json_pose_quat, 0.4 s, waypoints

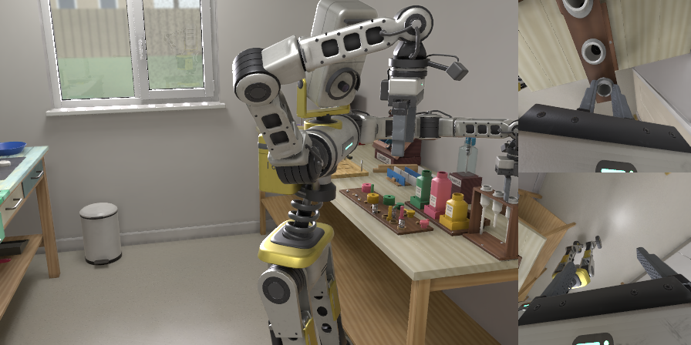R 302 -354 1331, 0 0 -100, 0 -100 0, 110. L 544 308 1040, 0 0 -100, 99 15 0, 26. Base. Camera 423 -1260 1534, -40 87 -28, 91 41 -1
{"right": {"position": [0.302, -0.354, 1.331], "rotation": [0.000, -1.000, 0.001, 0.000], "gripper": 0.110}, "left": {"position": [0.544, 0.308, 1.040], "rotation": [0.001, -0.651, -0.759, -0.001], "gripper": 0.026}, "base": [0.000, 0.000, 0.000]}

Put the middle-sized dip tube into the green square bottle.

{"left": {"position": [0.544, 0.308, 1.080], "gripper": 0.021}}
